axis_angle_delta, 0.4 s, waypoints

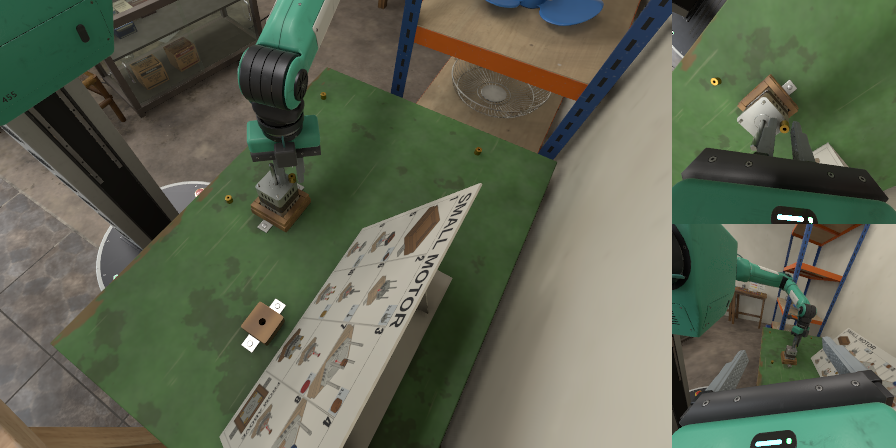R 323 -309 330, 14 99 -7, 90 -10 42, 110. L 510 116 99, 1 0 -100, 77 64 0, 21. Base. Camera 795 -176 617, -27 42 -87, 84 54 0

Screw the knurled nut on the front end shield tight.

right position: 0.0 -0.1 -0.1
left position: 0.0 0.0 0.0; rotation: -0.01 0.00 1.00 56.9; gripper: 2.8
base: 0.0 0.0 0.0
